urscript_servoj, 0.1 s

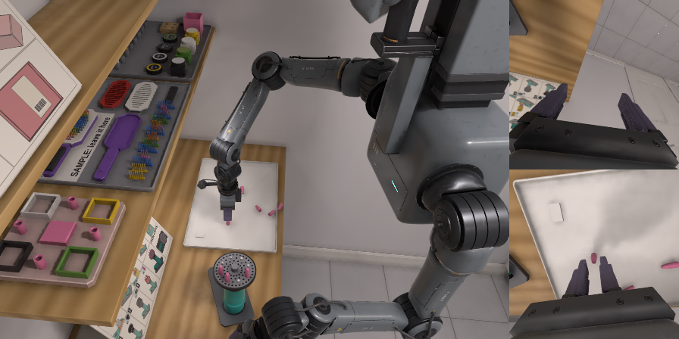R joints 78 41 -123 88 -49 -8 -39, 450 -290 58, 0 0 -100, -8 -100 0, 23. L joints -5 0 5 120 6 -86 -11, 478 301 204, 47 6 -88, -2 100 6, 94. Torso joints 722. Base. Camera 514 698 1175, -11 -73 -67, -99 12 4
servoj([1.3610, 0.7112, -2.1387, 1.5273, -0.8606, -0.1330, -0.6751]) # right
rq_move(191) # right
servoj([-0.0890, 0.0038, 0.0913, 2.0902, 0.1117, -1.5025, -0.1995]) # left
rq_move(0) # left
set_torso([0.722])
set_base([0.000, 0.000, 0.0000])

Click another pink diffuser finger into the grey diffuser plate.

servoj([1.3298, 0.6926, -2.1428, 1.4908, -0.8349, -0.1335, -0.6939]) # right
rq_move(190) # right
set_base([0.000, 0.000, -0.0002])
